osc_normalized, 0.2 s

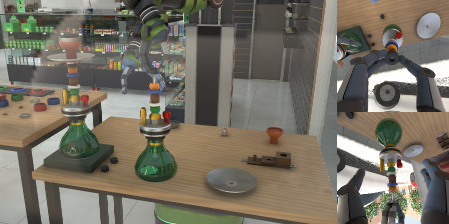R 594 -109 982, 46 46 -76, -69 72 2, 125, tips 0 -72 145, 12 71 147, -12 70 147. L 683 -35 1072, 0 0 -100, 34 94 0, 22, tips 0 20 145, 12 -19 146, -12 -20 146. Base. Camera 1701 315 1277, -91 -27 -31, -29 96 0

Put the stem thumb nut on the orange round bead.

[0.118, 0.103, -0.182, 0.094, -0.128, -0.117, -0.99, 0.000, 0.000, 0.000, 0.000, 0.000, 0.000, 0.000, 0.000, 0.000, 0.004, -0.001, -0.083, 0.000, 0.000, 0.000, 0.89, 0.000, 0.000, 0.000, 0.000, 0.000, 0.000, 0.000, 0.000, 0.000, 0.000, 0.000, 0.000]
